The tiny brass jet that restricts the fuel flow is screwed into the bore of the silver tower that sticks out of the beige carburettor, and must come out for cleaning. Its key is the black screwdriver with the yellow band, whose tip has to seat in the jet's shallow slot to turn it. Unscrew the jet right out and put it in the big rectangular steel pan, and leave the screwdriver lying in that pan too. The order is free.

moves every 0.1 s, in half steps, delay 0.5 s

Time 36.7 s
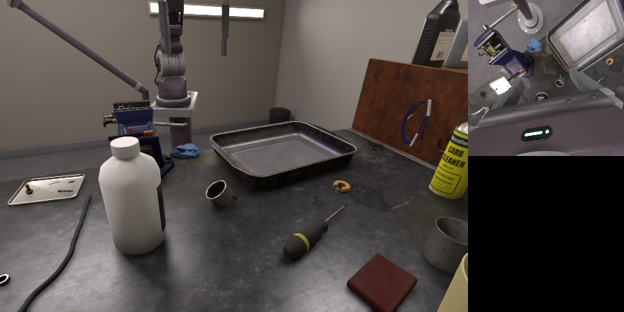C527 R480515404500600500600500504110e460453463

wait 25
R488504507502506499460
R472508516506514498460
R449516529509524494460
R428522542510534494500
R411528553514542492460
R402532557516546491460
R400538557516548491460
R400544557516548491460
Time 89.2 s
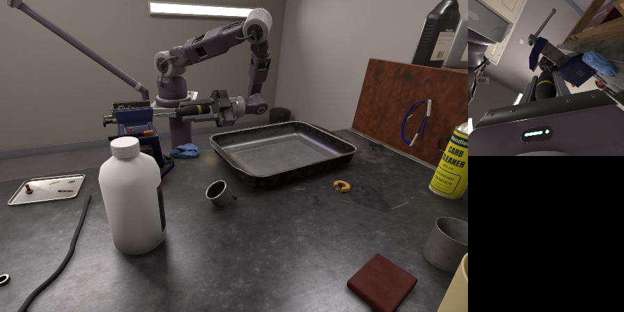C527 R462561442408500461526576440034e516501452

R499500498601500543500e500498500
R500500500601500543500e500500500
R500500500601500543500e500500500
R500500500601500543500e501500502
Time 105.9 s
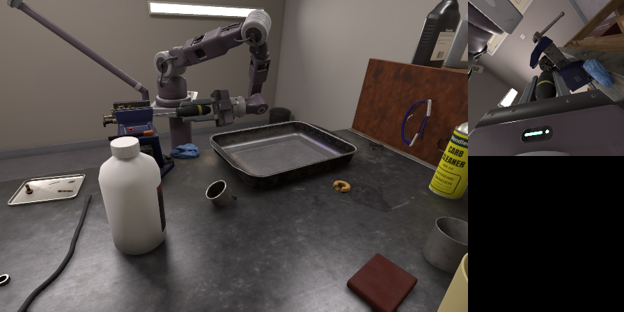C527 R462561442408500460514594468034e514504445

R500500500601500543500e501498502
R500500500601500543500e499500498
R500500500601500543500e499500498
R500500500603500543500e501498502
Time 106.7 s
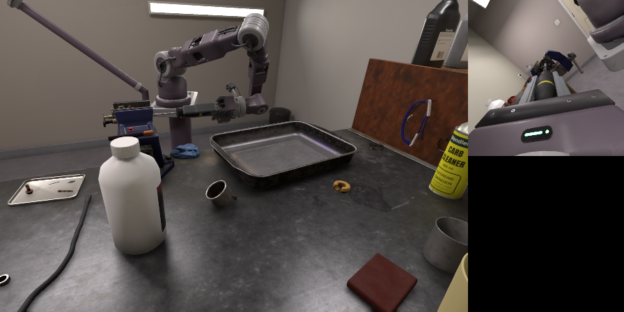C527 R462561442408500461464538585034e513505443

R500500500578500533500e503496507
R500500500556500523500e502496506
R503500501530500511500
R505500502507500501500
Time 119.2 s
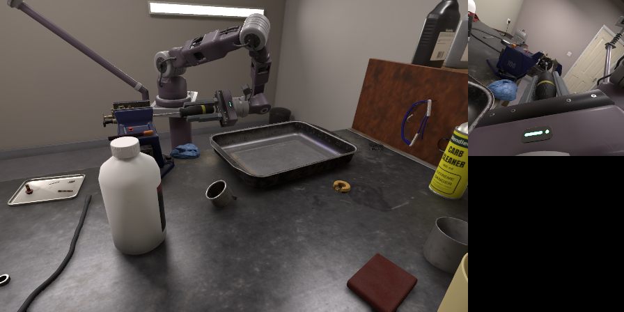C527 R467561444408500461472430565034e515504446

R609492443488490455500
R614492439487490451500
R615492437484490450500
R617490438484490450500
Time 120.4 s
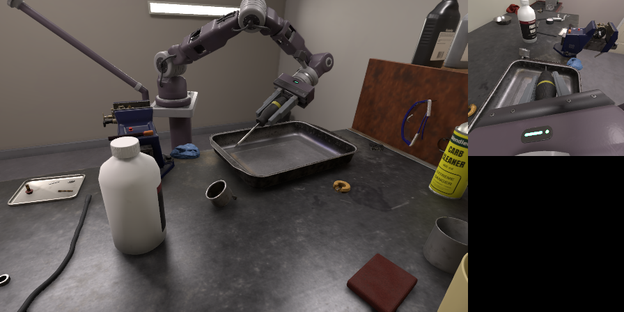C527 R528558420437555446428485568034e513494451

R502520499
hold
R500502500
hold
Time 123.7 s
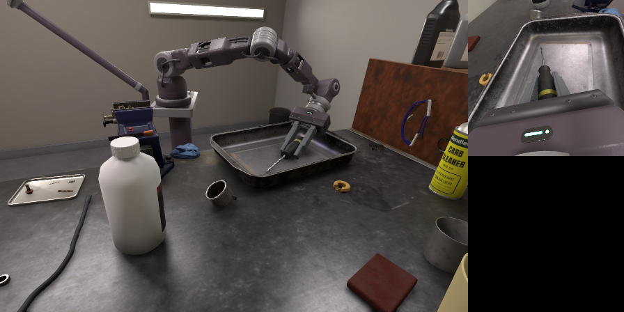C527 R543584420448561440425500566034e522513455

hold
hold
hold
hold
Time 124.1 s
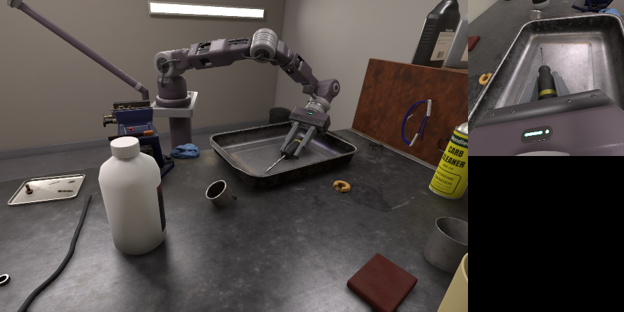C527 R543584420448561440425500566033e522513454

hold
hold
hold
hold
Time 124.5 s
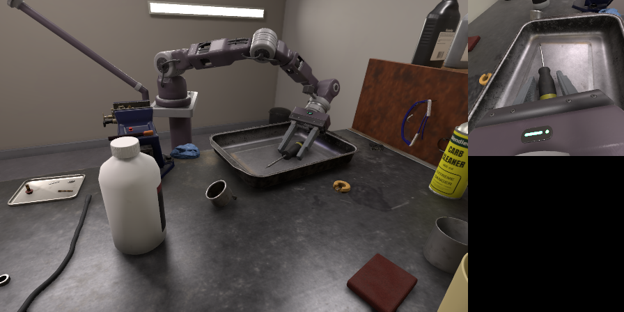C527 R543584420448561440425500566052e522513454

hold
hold
hold
R500488500
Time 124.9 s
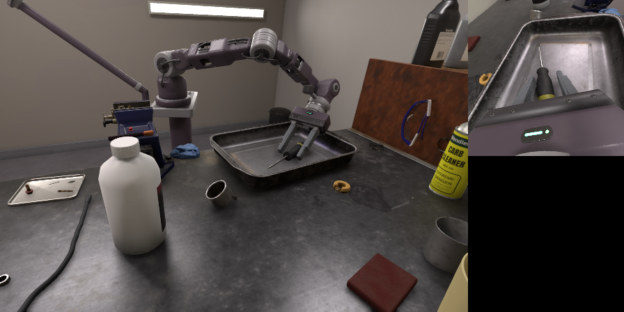C527 R543584420448561440425500566052e522513454

R500474500
R498452501
R496432500500502500500
R481420501500510500500
R463416504500520500500
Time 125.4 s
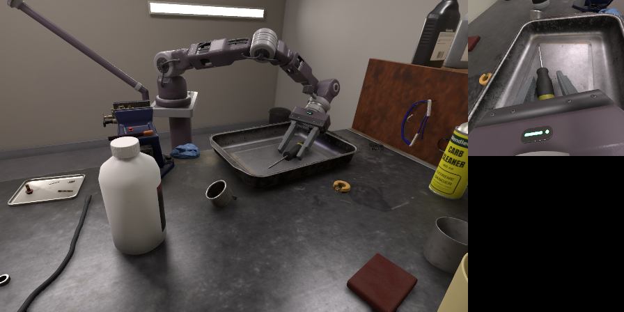C527 R543583420448561440425500566052e522513454

R434420507500534500500
R409424509498550501500
R392428511499560503500
R384432512499566503500e449438480
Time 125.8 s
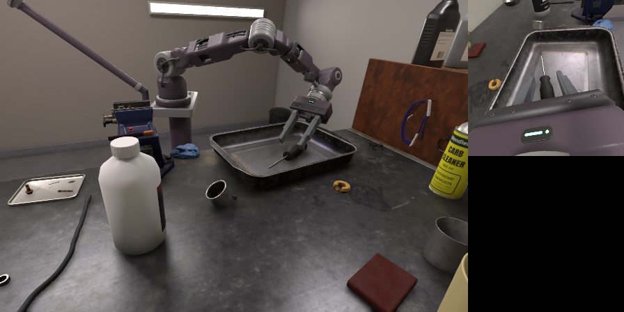C527 R542571421447562442426500568052e519504454

R379432516499568503500e445430492
R379432516498568501500e442428502
R384434516498568501500e436436497
R385436518498570501500
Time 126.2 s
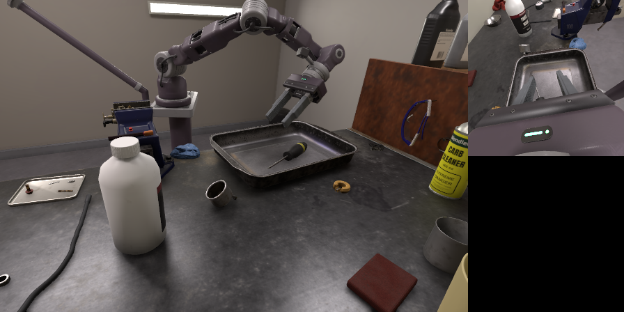C527 R525555422432562460450501586052e511492451

R385446518498572501500
R382456517496576500500
R381470515494578500500
R379482516491582499500
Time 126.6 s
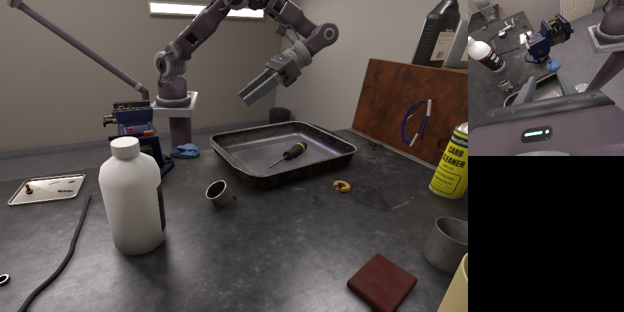C527 R499540426422562498499502600052e499477450

R381490515491582499500
R382492513488584498500
R383494510488584498500
R383496510488582498486
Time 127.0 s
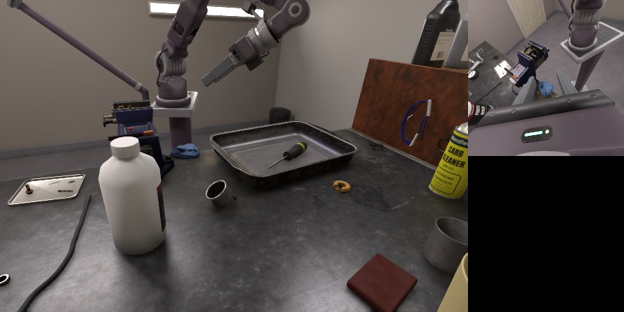C527 R478533429429563531543504590052e482467447

R385506508487582501500
R386516505486582501500
R389532502484580502500
R388544500483580505500
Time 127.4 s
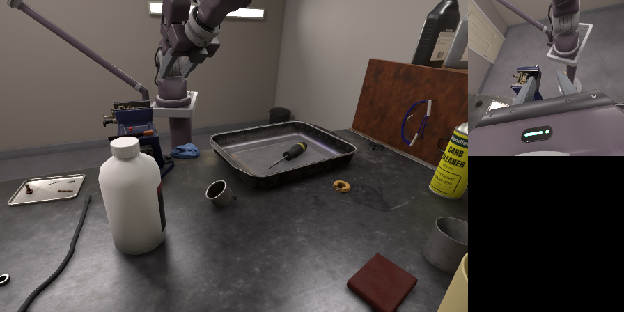C527 R452531432462569562589508545052e464461446

R389554497481580506500
R386558494480580508500
R387560493480580508500
R386562494481580507500
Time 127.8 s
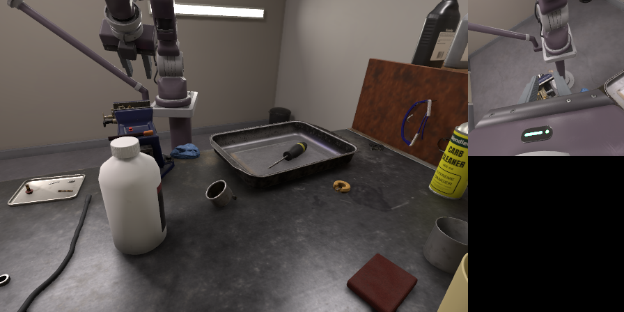C527 R429535433501575566599509489038e448460444

R392566494481576506500
R401570495483566507500
R423586501487552505500
R448602506491536506500
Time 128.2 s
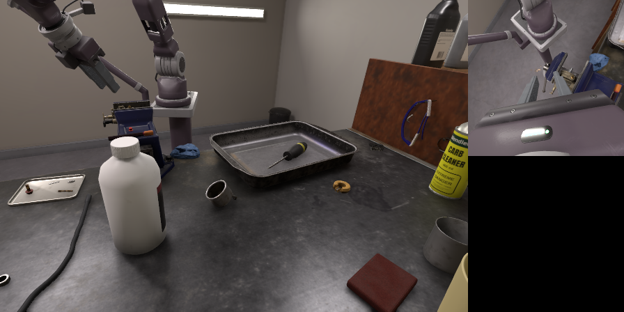C527 R408546432531583547577507437038e431464440

R477616512495520504500
R495624515
R509626518
R518620519
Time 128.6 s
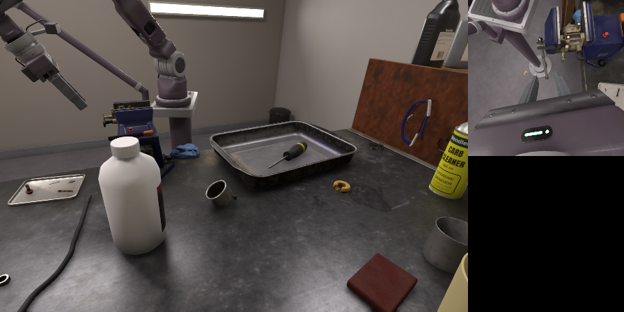C527 R392559431543587524547501412038e413473438

R528610521
R537598522499500503500
R539578521
R536560516
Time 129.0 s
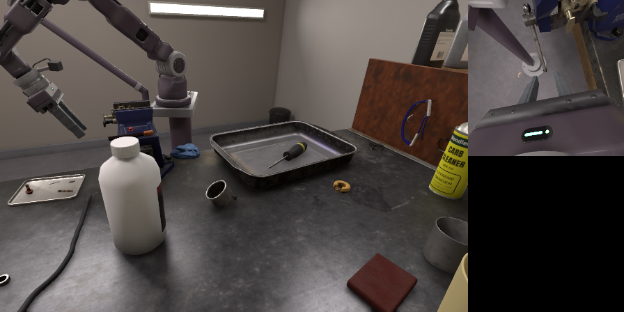C527 R390587434544588519539500408038e404483433

R525538509
R515522505500500500462
hold
R503502501
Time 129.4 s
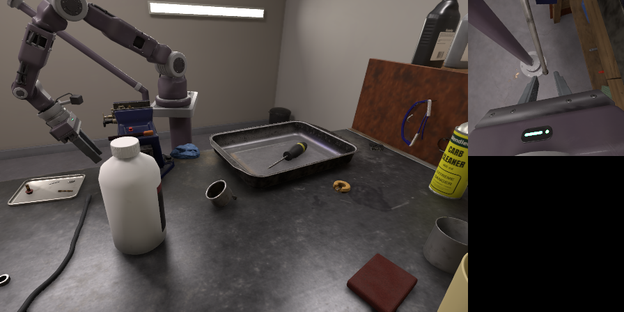C527 R396604438544588519539500408038e401493428

R500500500
hold
hold
hold
